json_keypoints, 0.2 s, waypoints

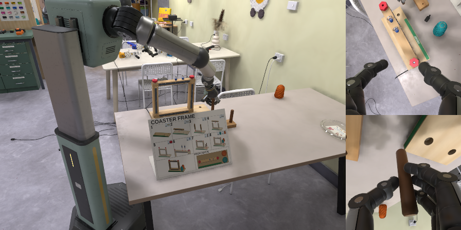R 687 -400 875, 49 -3 -87, 15 99 5, 16, tips 0 -14 143, 23 10 144, 0 19 147, -23 10 144. L 469 -65 1222, 34 -38 -86, -93 -29 -23, 48, tips 0 33 145, 23 -103 129, 0 -32 147, -23 -103 129. Base. Camera -698 -935 1594, 74 46 -49, 53 -85 1
{"right": {"points": [627.5, -396.0, 979.2, 684.1, -417.4, 874.1, 689.6, -382.2, 875.9], "thumb": [0.0, -14.4, 143.4], "index": [23.0, 10.0, 144.3], "middle": [0.0, 19.0, 147.1], "ring": [-23.0, 9.5, 144.3]}, "left": {"points": [428.8, -18.7, 1324.7, 437.9, -74.8, 1213.7, 500.7, -55.0, 1229.5], "thumb": [0.0, 33.5, 145.0], "index": [23.0, -102.5, 129.0], "middle": [0.0, -32.0, 146.8], "ring": [-23.0, -102.8, 128.9]}, "base": [0.0, 0.0, 0.000]}

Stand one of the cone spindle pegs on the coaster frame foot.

{"right": {"points": [645.7, -360.0, 974.7, 704.0, -367.9, 869.6, 705.9, -346.8, 871.2], "thumb": [0.0, -7.3, 140.8], "index": [23.0, 10.6, 144.2], "middle": [0.0, 7.2, 143.0], "ring": [-23.0, 10.2, 144.2]}, "left": {"points": [428.5, -19.0, 1324.9, 437.7, -75.0, 1213.9, 500.5, -55.3, 1229.8], "thumb": [0.0, 34.1, 145.3], "index": [23.0, -102.1, 129.7], "middle": [0.0, -31.9, 146.9], "ring": [-23.0, -103.0, 129.4]}, "base": [-0.1, -0.1, 0.000]}
